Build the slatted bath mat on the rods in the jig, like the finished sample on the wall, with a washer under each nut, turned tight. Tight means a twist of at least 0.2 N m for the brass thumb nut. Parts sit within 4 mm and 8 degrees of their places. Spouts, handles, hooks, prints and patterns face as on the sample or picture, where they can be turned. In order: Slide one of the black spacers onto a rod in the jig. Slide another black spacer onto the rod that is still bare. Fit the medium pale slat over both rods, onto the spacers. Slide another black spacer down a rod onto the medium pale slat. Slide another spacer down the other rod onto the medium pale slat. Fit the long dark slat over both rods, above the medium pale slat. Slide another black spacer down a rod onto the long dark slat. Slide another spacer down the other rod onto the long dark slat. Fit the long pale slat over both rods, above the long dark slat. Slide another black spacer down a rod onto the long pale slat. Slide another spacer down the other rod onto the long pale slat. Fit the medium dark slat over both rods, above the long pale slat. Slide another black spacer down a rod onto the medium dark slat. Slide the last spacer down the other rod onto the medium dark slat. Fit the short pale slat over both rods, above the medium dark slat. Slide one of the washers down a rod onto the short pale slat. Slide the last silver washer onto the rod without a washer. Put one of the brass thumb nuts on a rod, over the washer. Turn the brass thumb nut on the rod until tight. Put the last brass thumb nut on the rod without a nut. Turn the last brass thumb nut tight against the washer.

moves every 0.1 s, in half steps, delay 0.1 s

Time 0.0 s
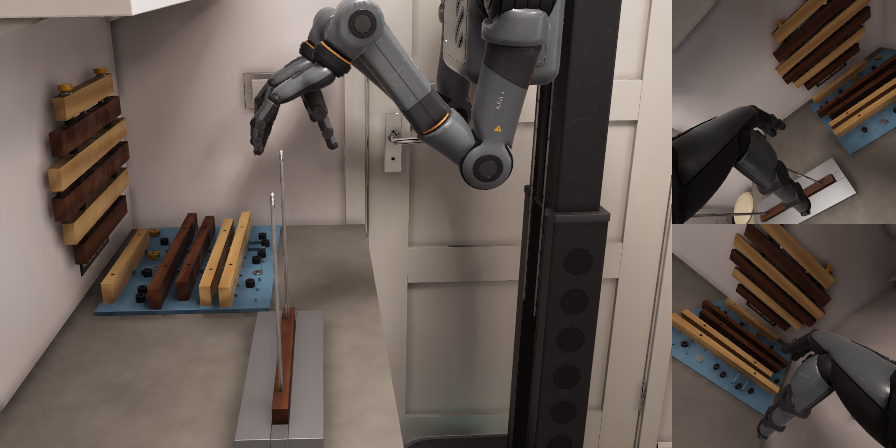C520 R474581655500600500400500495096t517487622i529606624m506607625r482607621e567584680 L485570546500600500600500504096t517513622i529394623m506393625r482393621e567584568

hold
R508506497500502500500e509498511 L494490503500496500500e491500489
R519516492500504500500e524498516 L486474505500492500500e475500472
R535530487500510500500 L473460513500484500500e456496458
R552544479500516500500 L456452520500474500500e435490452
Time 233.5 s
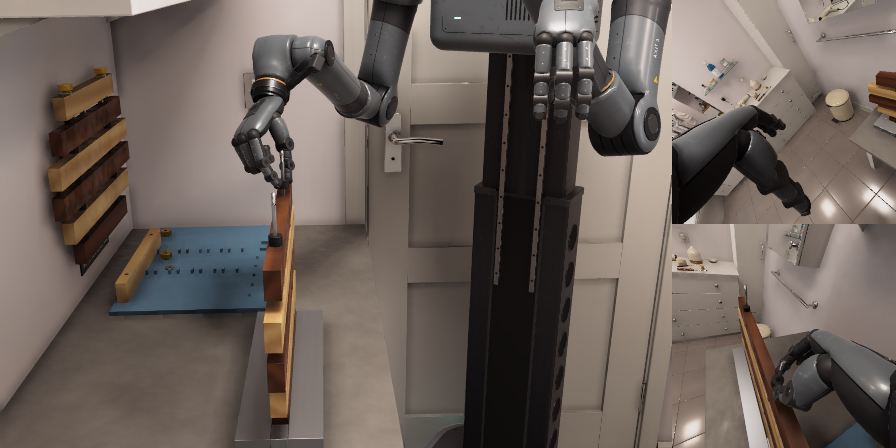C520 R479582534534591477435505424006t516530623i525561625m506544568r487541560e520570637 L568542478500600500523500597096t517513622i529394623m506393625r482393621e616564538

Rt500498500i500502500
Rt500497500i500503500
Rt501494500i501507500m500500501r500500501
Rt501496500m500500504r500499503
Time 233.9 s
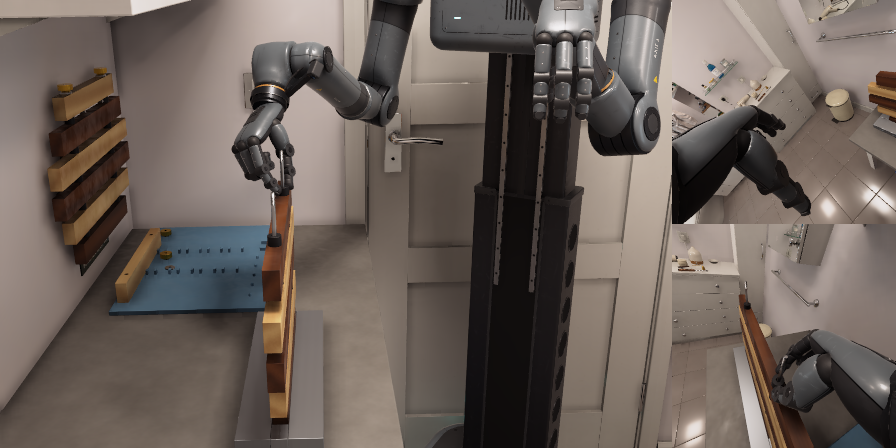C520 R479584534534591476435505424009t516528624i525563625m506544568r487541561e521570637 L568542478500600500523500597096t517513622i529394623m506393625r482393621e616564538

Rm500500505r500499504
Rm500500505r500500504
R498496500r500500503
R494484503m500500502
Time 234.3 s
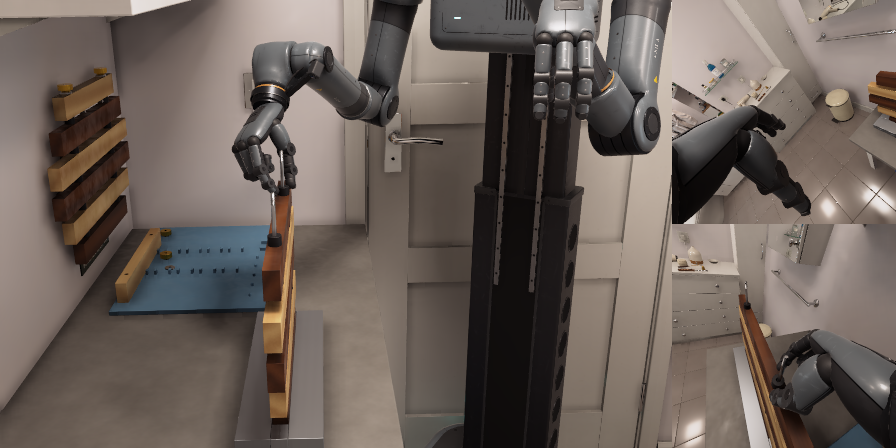C520 R479584534534591476435505424016t517524623i526569625m506544572r487540565e521570637 L568542478500600500523500597096t517513622i529394623m506393625r482393621e616564538

R489470507502500502500
R487466509
R489470507
R494482503
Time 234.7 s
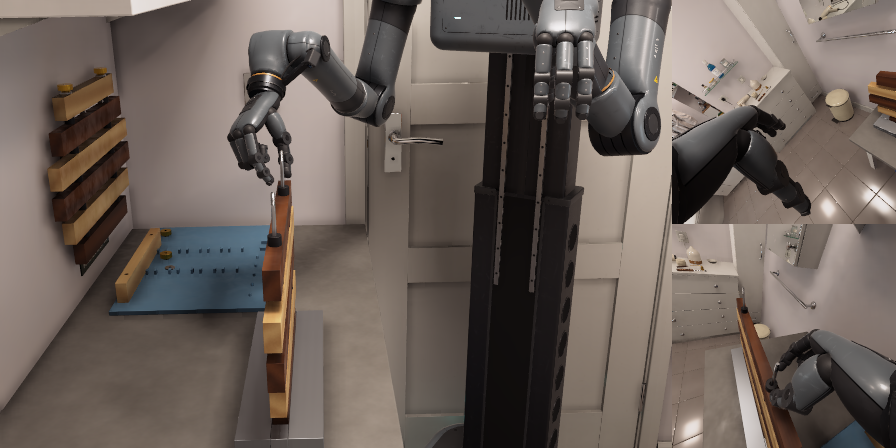C520 R477579535533591477435505424016t517524624i526569625m506544574r487540566e518570637 L568542478500600500523500597096t517513622i529394623m506393625r482393621e616564538

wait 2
R500500500
hold
Rt500496501i500505501m500500505
Rt500485502i502517502m500504521
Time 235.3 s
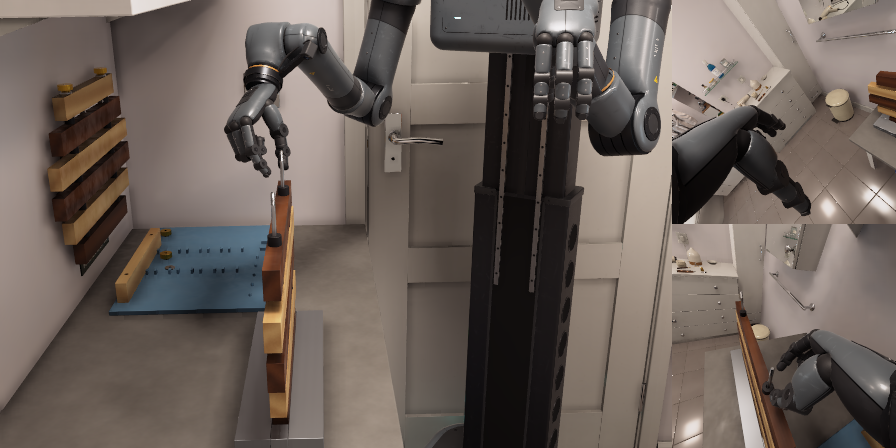C520 R476577536534591477435505424016t517524624i526569625m506544574r487540566e517569636 L568542478500600500523500597096t517513622i529394623m506393625r482393621e616564538

Rt500474501i502526501m500526542
Rt500471498i503530497m500549542
Rt500478496m500557526
Rm500534508
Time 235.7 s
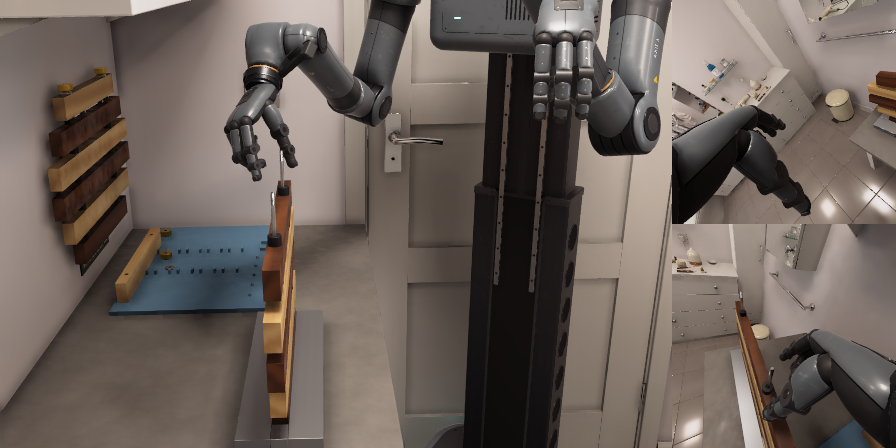C520 R476577536534591477435505424066t517499625i528596626m506567617r487540566e517569636 L568542478500600500523500597096t517513622i529394623m506393625r482393621e616564538

Rm500519500
hold
hold
hold
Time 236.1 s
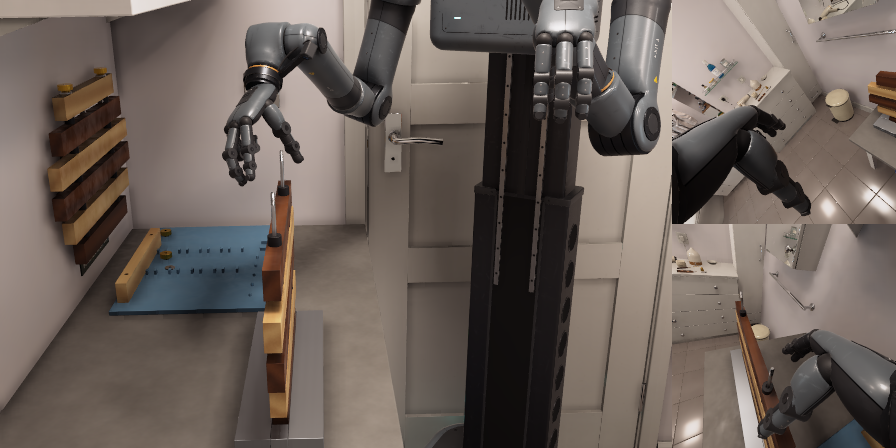C520 R476577536534591477435505424096t517488622i529605624m506606625r487540566e517569636 L568542478500600500523500597096t517513622i529394623m506393625r482393621e616564538

hold
R489508513500504500500t500511502i500496501m500496500
R474518528502506500500t500516502i499490501m500490500
R458528546502510502500t500516501i499489500m500488500
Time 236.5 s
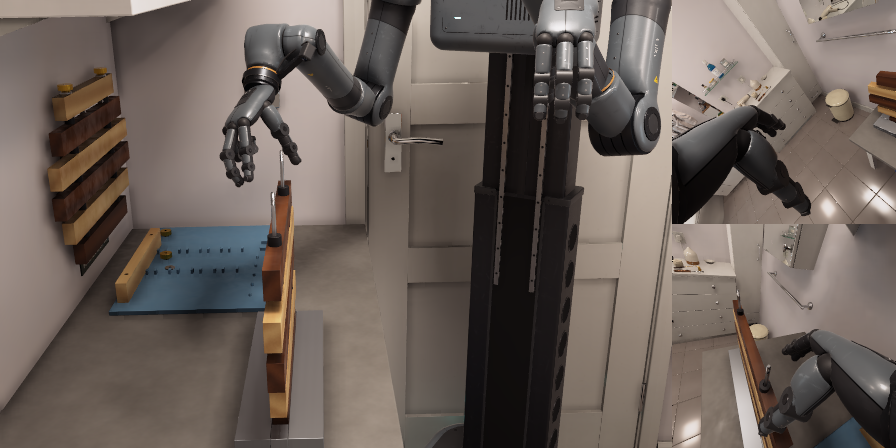C520 R474578538533591477433505426093t517493623i529601625m506605625r487540566e518569637 L568542478500600500523500597096t517513622i529394623m506393625r482393621e616564538

R443538559502514502500t500512500i499491499m500488500
R438546568502518504500t500511500i499492499m500488500
R434546570502522504500t500510500i499488500m500488500
R434546570504524504500t500510500i499488500m500488500
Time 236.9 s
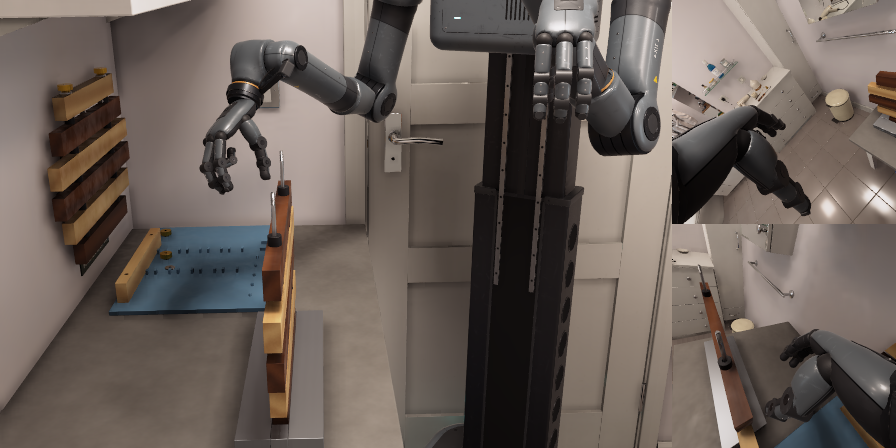C520 R462587551529592475425505434062t517510624i527588625m506589625r487540566e520569644 L568542478500600500523500597096t517513622i529394623m506393625r482393621e616564538

R434546570504522504500t500505500i499489500m500489500
R434548570504522504500t500503500i500495500m500495500
R434548572505522506500t500498500i500499500m500499500
R434548572505522506500t500503500i500498500m500498500r500500499
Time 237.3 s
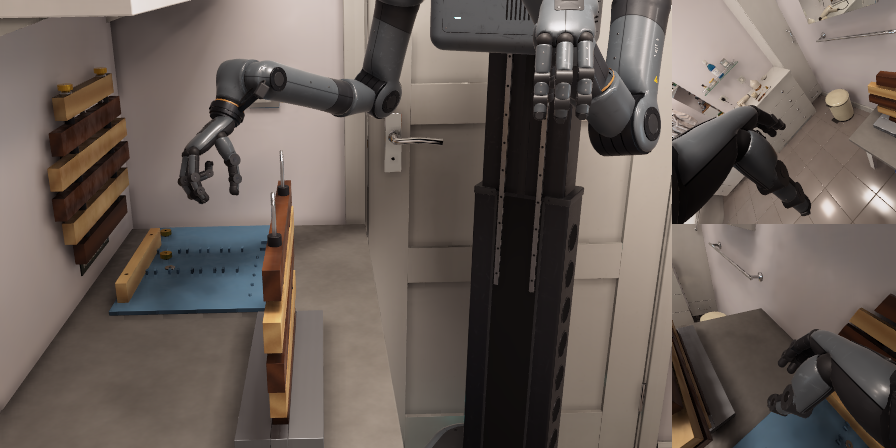C520 R446597566522594473415505448043t517517624i526577625m506577625r487540566e523568650 L568542478500600500523500597096t517513622i529394623m506393625r482393621e616564538

R434548570504524504500t500501500r500500501
R434546570504526504500t500502500r500500501
R434546570505526506500t500505499i500497499m500497499r500500498
R434546570505524506500t500501500i500501500m500499500r500500499
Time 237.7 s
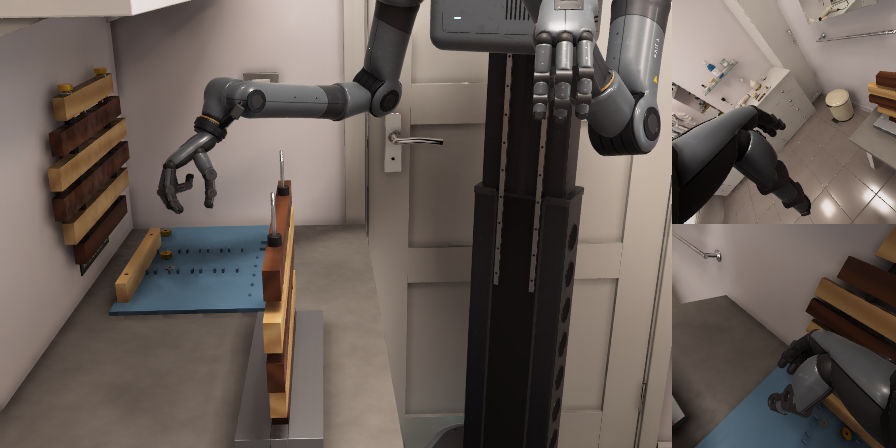C520 R431608582514595473406504465040t517518624i526575625m506575625r487540567e523567652 L568542478500600500523500597096t517513622i529394623m506393625r482393621e616564538

R432546571505524506500i500501500r500500501
R432546571505522506500m500501500r500500501
R434548570504520504500t500499500r500500501
R434548568502520504500
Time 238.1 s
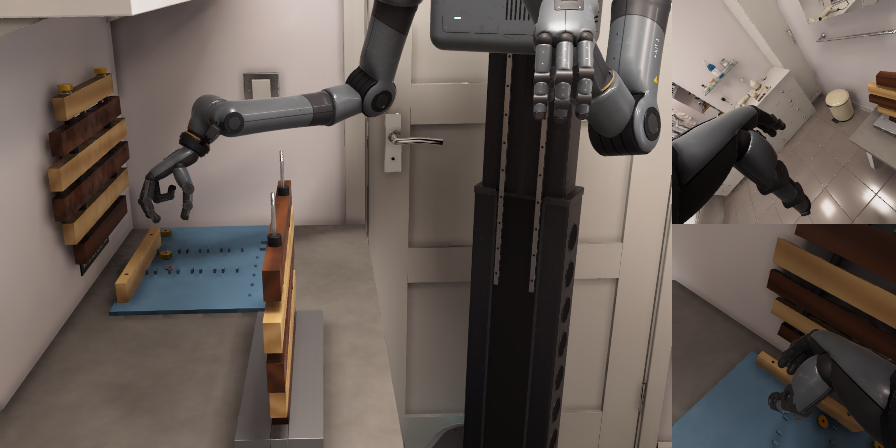C520 R415618598507596474402502482039t517519624i526575624m506575624r487540567e520567651 L568542478500600500523500597096t517513622i529394623m506393625r482393621e616564538

R434550566502520504500
R439554558504516504500
R448558545502510504500
R466548525500506502500
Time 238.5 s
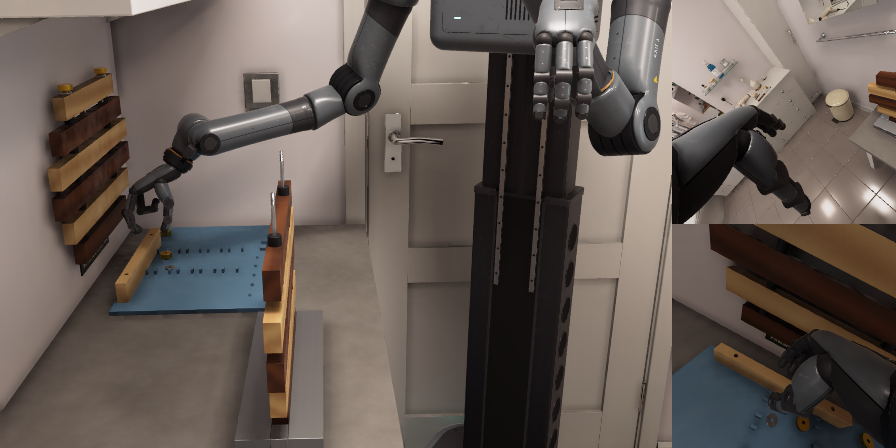C520 R401630612501597475400500495040t517519624i526575624m506575624r487540567e511565648 L568542478500600500523500597096t517513622i529394623m506393625r482393621e616564538

R481532510
R492518501
R498506498
hold
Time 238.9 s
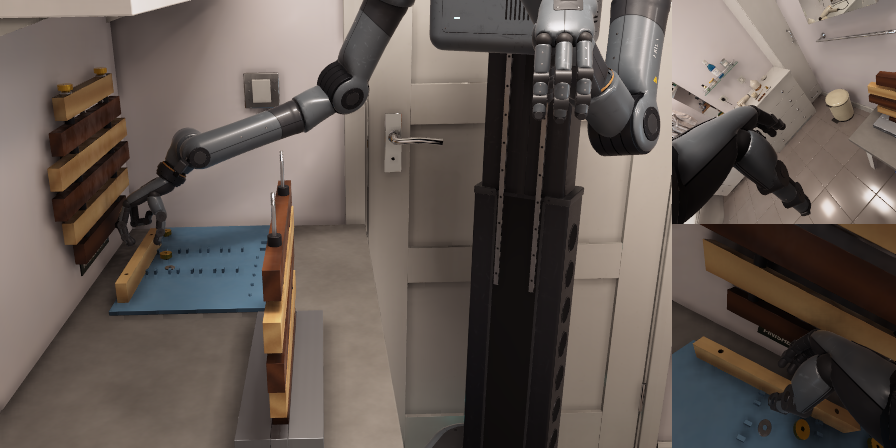C520 R397637614501597475400500497040t517519624i526575624m506575624r487540567e505564645 L568542478500600500523500597096t517513622i529394623m506393625r482393621e616564538

hold
hold
R496516500502500500500
R492530499
R490532499
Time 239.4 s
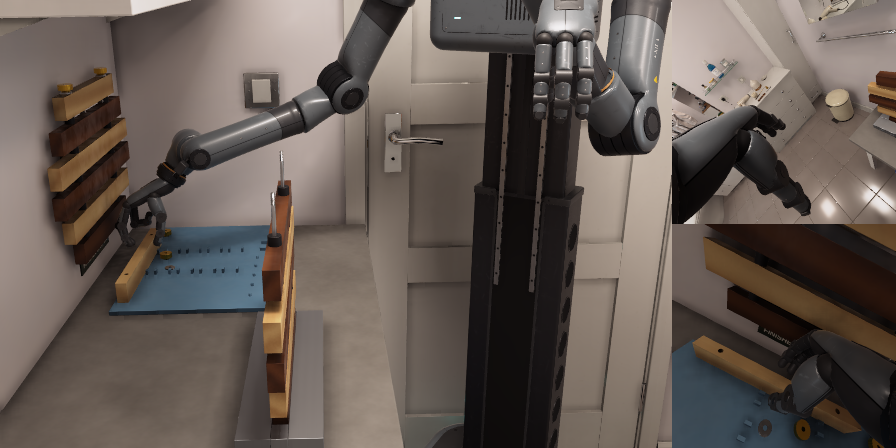C520 R397638614500597475400500497040t517519624i526575624m506575624r487540567e504563644 L568542478500600500523500597096t517513622i529394623m506393625r482393621e616564538

R490530499
R492528499
R494522501
R496514500
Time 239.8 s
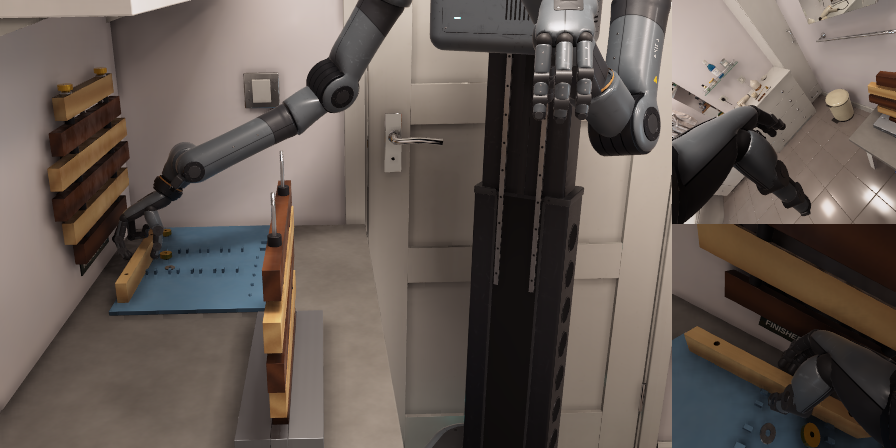C520 R394645614500597476400500497040t517519624i526575624m506575624r487540567e499562639 L568542478500600500523500597096t517513622i529394623m506393625r482393621e616564538

R498504500
hold
Rt500503500i500498500m500498500
Rt500505500i500496500m500496500
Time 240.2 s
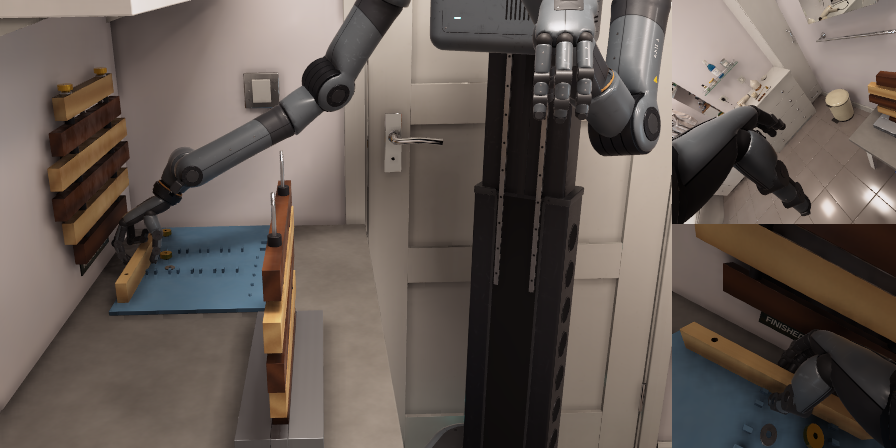C520 R394647614500597476400500497040t517519624i526575624m506575624r487540567e497561638 L568542478500600500523500597096t517513622i529394623m506393625r482393621e616564538

Rt500505500i500496500m500496500
Rt500504500i500496500m500496500
Rt500504500i500496500m500496500
Rt500504500i500496500m500496500
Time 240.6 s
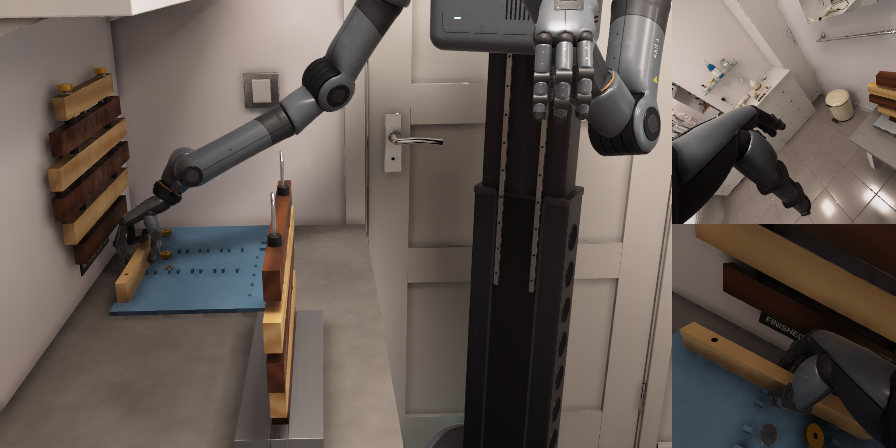C520 R394647614500597476400500497029t517524624i526570624m506570624r487540567e497561638 L568542478500600500523500597096t517513622i529394623m506393625r482393621e616564538

Rt500504500i500496500m500496500
Rt500504500i500496500m500496500
Rt500504500i500496500m500496500
Rt500504500i500496500m500496500
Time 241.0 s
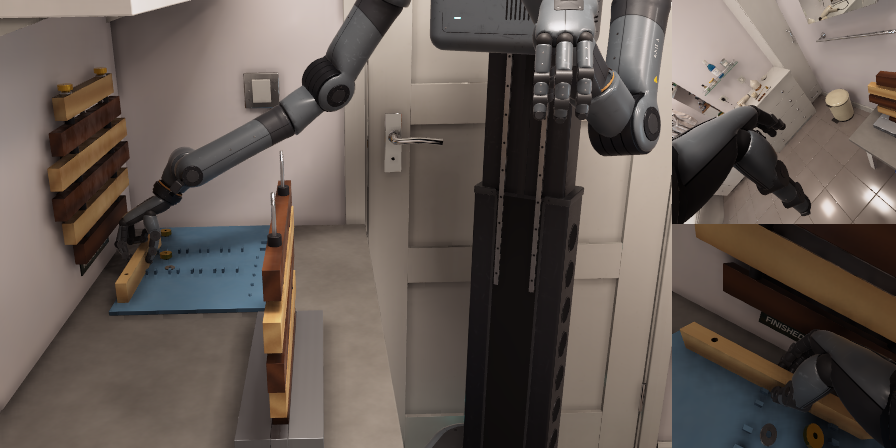C520 R394647614500597476400500497020t517528624i525565624m506565624r487540567e497561638 L568542478500600500523500597096t517513622i529394623m506393625r482393621e616564538

Rt500504499i500499500m500499500
Rt501514495i500494498m500495497r500500498
Rt503524491i499490496m500490495r500500497
Rt503526490i499487496m500488495r500500497
Ri499487496m500488495r500500497
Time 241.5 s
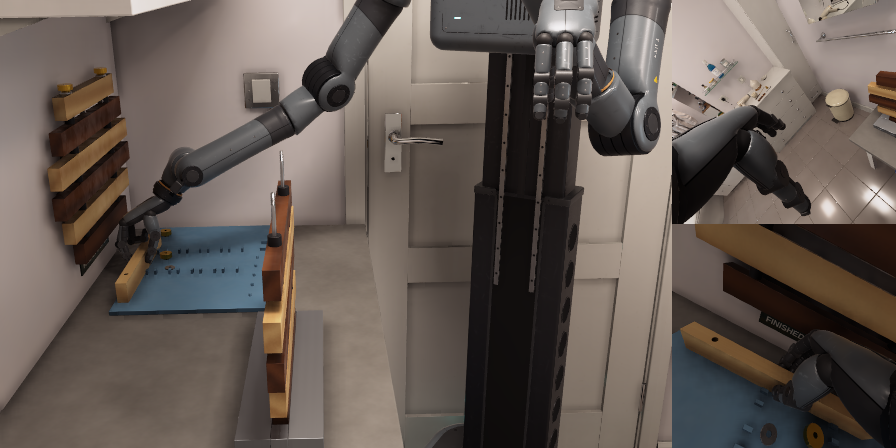C520 R394647614500597476400500497017t517531623i525564624m506564624r487540565e497561638 L568542478500600500523500597096t517513622i529394623m506393625r482393621e616564538

Rr500500497
Rr500500497
Rr500500497
hold
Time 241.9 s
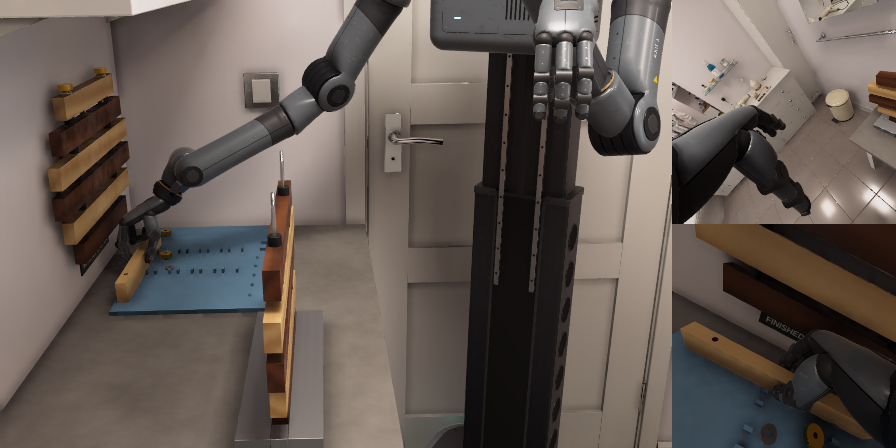C520 R394647614500597476400500497016t516531623i525564624m506564624r487540561e497561638 L568542478500600500523500597096t517513622i529394623m506393625r482393621e616564538

R500496500r500501497
R502484500
R508470499
R534468501r500501499
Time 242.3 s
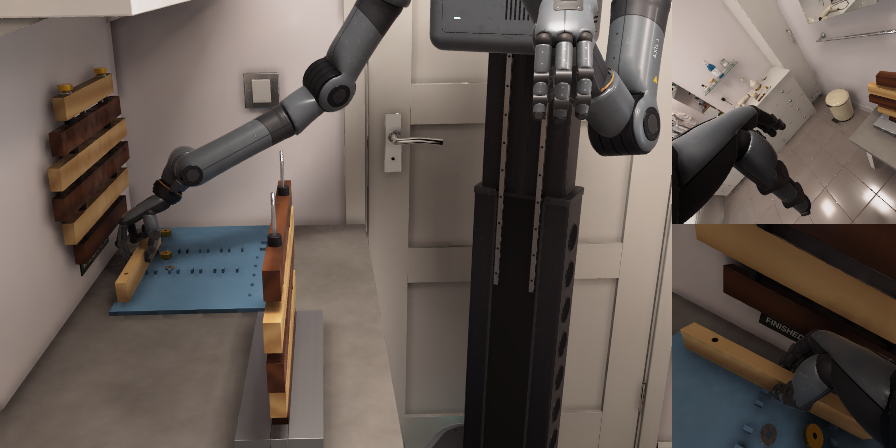C520 R394646614500597476400500497016t516531623i525564624m506564624r487541558e498561639 L568542478500600500523500597096t517513622i529394623m506393625r482393621e616564538

R560470500
R575466487
R577456467
R561448444
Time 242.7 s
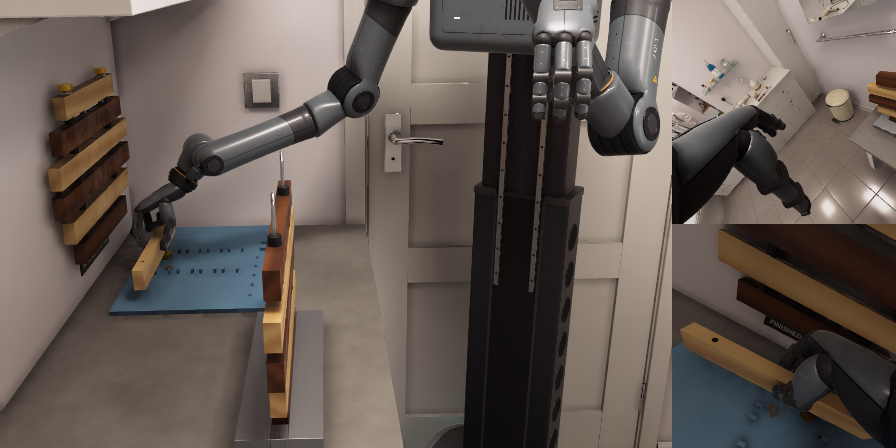C520 R405639613500597476400500497016t516531623i525564624m506564624r487542557e513567646 L568542478500600500523500597096t517513622i529394623m506393625r482393621e616564538

R544444428e540510494
R537442418500498500500e522504500
R537444418e511500509
R539442420e501496514
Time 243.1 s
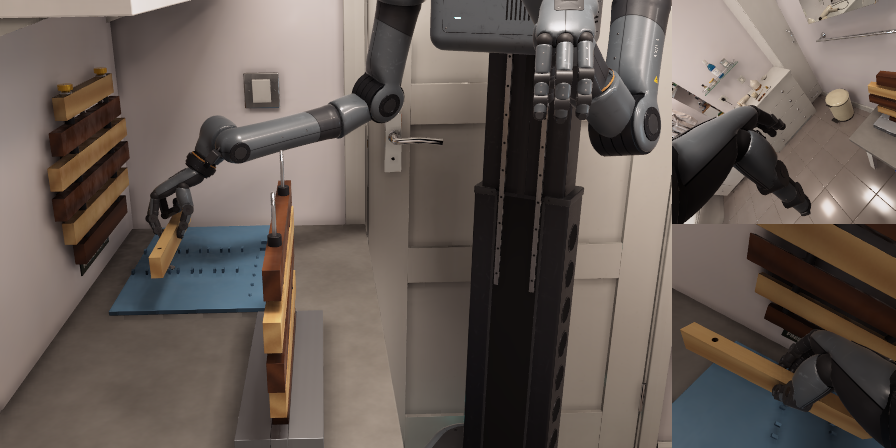C520 R417627598500597476400499497016t516531623i525564624m506564624r487542557e524569646 L568542478500600500523500597096t517513622i529394623m506393625r482393621e616564538

R541440422e499498506
R543442424e505502489
R543442422e499502488
R543442422e489500491
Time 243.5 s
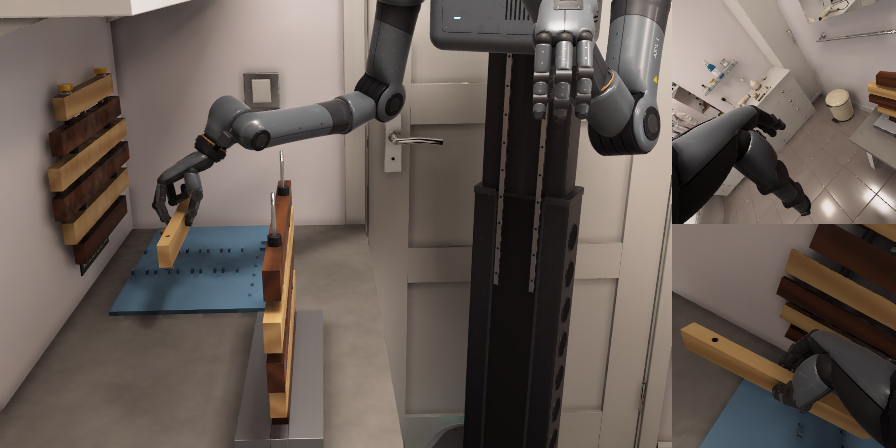C520 R426614581500597476400499496016t516531623i525564624m506564624r487542557e525569646 L568542478500600499523500597096t517513622i529394623m506393625r482393621e616564538

R545442426e492504481
R548442427e495506472
R548440427e486502475
R548440427e478500474
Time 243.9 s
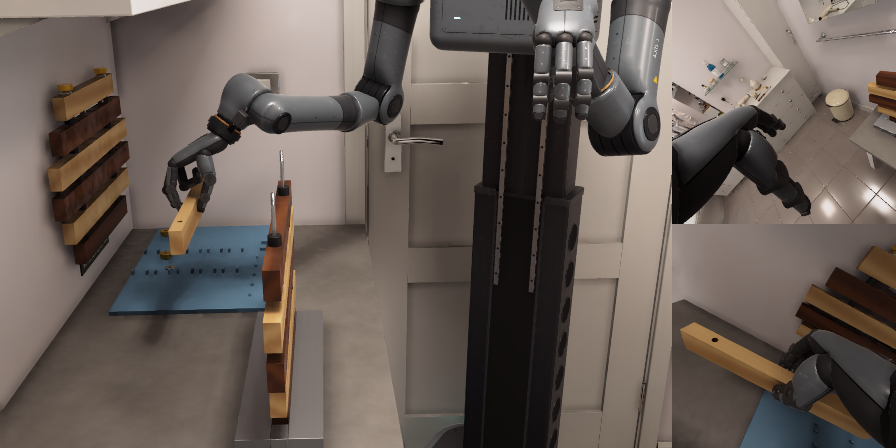C520 R437601564500597476400499496016t516531623i525564624m506564624r487542557e523570642 L568542478500600500523500597096t517513622i529394623m506393625r482393621e616564538

R550442427e485502463
R550442427e488502455
R550440429e476498458
R552440429e470494457
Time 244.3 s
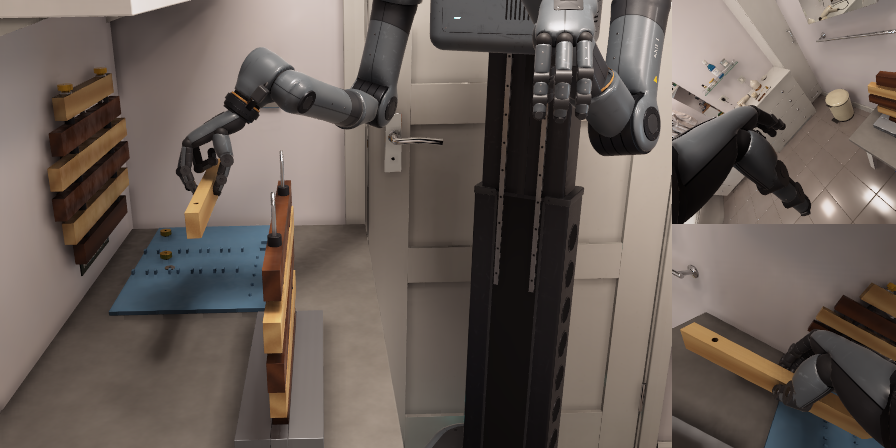C520 R447589549500597476400499496016t516531623i525564624m506564624r487542557e520570634 L568542478500600500523500597096t517513622i529394623m506393625r482393621e616564538

R552440431e479494446
R552440431498498500500e479492442
R552440431e469486443
R552440431500500500500e474482434
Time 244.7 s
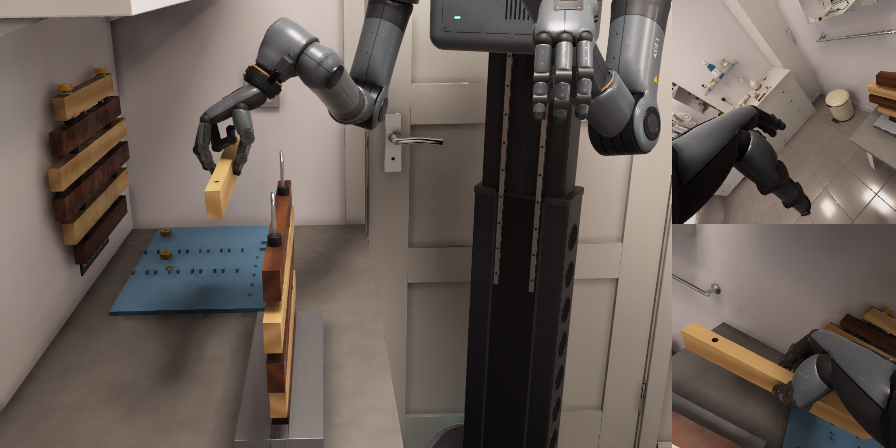C520 R459576533500597475400499496016t516531623i525564624m506564624r487542557e514569622 L568542478500600500523500597096t517513622i529394623m506393625r482393621e616564538

R552440431e473478430
R554440431e472472430
R552440433e481470427
R552448435e480466434
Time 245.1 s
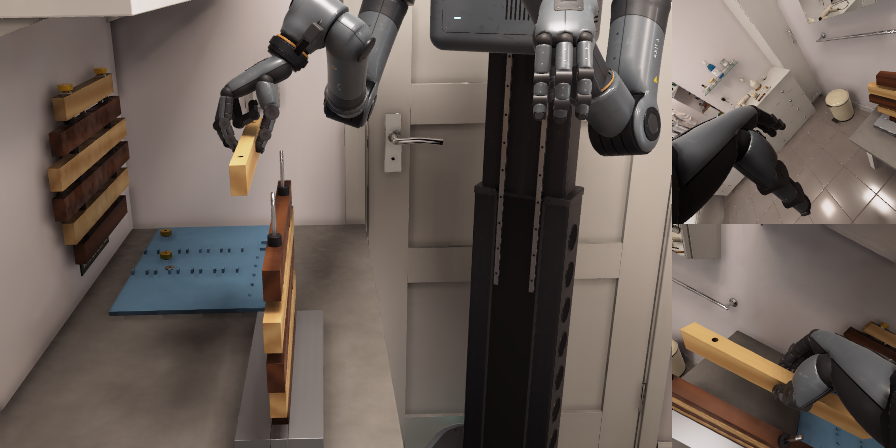C520 R471563518500597476400499496016t516531623i525564624m506564624r487542557e508563607 L568542478500600500523500597096t517513622i529394623m506393625r482393621e616564538

R549462441e485468443
R531488463
R514510483t504524491i499486495r500501499
R504514496
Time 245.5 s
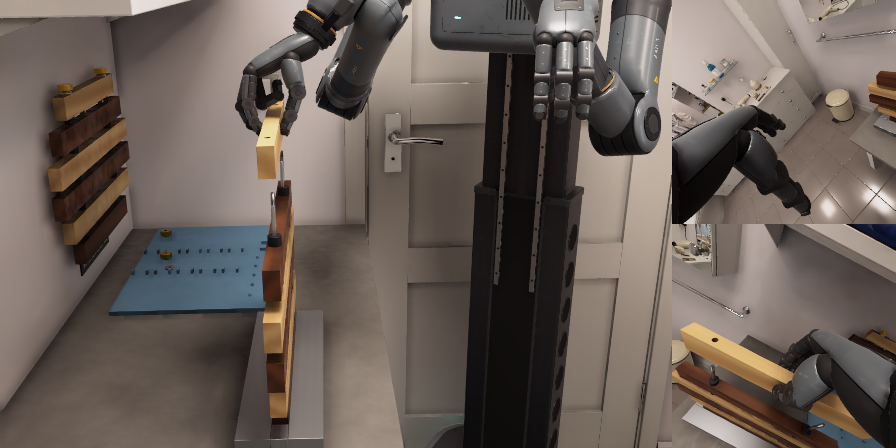C520 R480555506500597476400499496016t516531623i525564624m506564624r487542557e505557595 L568542478500600500523500597096t517513622i529394623m506393625r482393621e616564538

hold
R500500502
hold
hold
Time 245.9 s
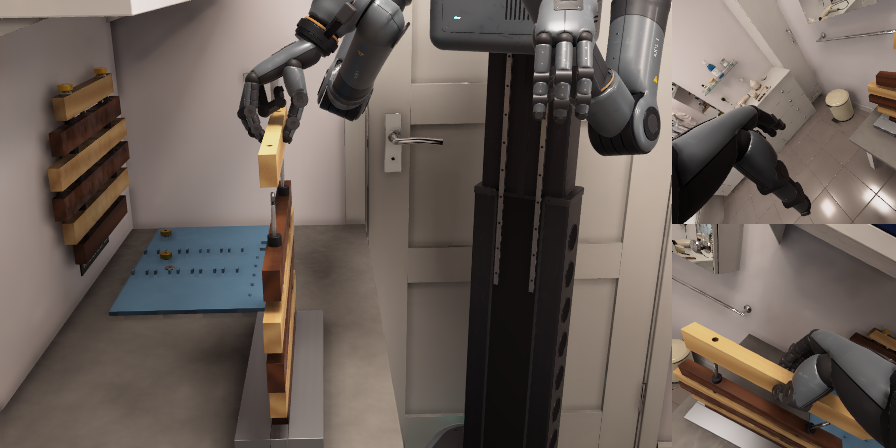C520 R481557505500597476400499496016t517531623i525564624m506564624r486543556e506558595 L568542478500600500523500597096t517513622i529394623m506393625r482393621e616564538

hold
hold
hold
R500502500
R502506500
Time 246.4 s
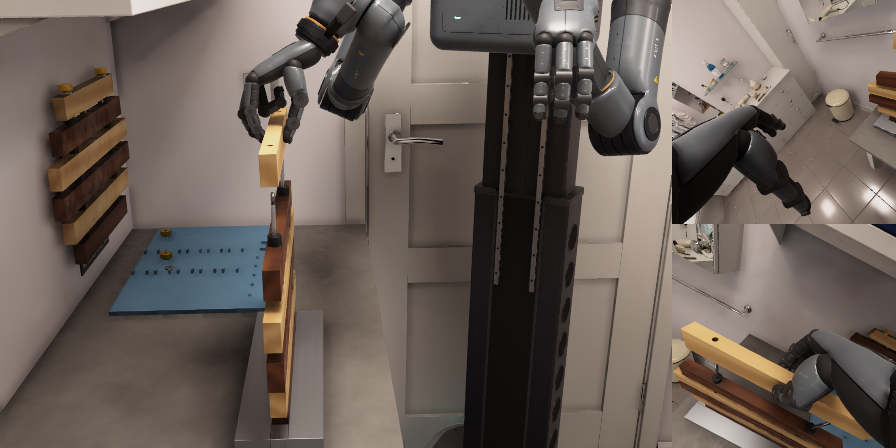C520 R481557505500597476400499496016t517531623i525564624m506564624r486543556e506558595 L568542478500600500523500597096t517513622i529394623m506393625r482393621e616564538

R502508502500500502500
R502510502
R500510502e493500509
R500510502e489498507
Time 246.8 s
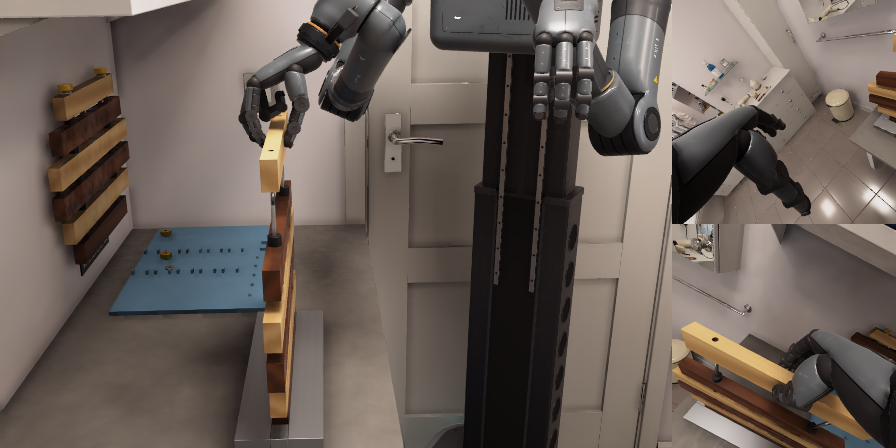C520 R481559505499597476400498496016t517531623i525564624m506564624r486543556e506559596 L568542478500600500523500597096t517513622i529394623m506393625r482393621e616564538

R500510502e493500507
R500510500
R500510500
R502508500
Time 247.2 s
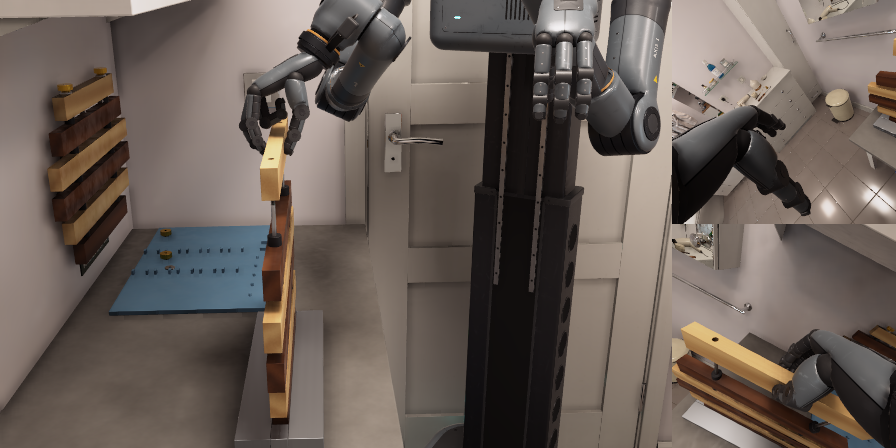C520 R481562505499597476400498496016t517531623i525564624m506564624r486543556e505559598 L568542478500600500523500597096t517513622i529394623m506393625r482393621e616564538

R502508500
R500510502
R500510502500500502500
R500508500
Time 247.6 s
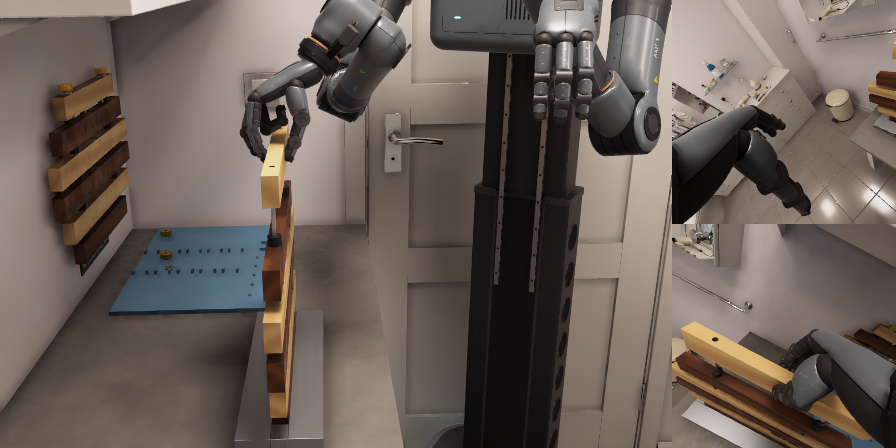C520 R481565505499597476400498496016t517531623i525564624m506564624r486543556e505559599 L568542478500600500523500597096t517513622i529394623m506393625r482393621e616564538

R500510500
R500510502
R500510502
R502510500
